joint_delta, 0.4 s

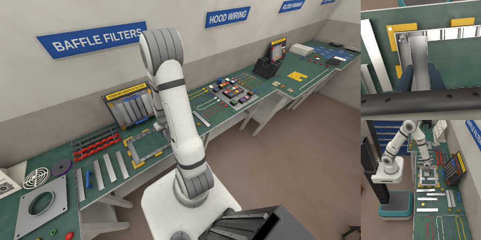R joints 9 29 134 -1 17 -8, 426 -61 77, -1 0 -100, 0 100 0, 29. Torso joints 543. Base. Camera -12 107 769, 53 -36 -77, -56 -83 0

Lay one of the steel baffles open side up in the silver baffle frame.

R397481533509487592494 B500500500
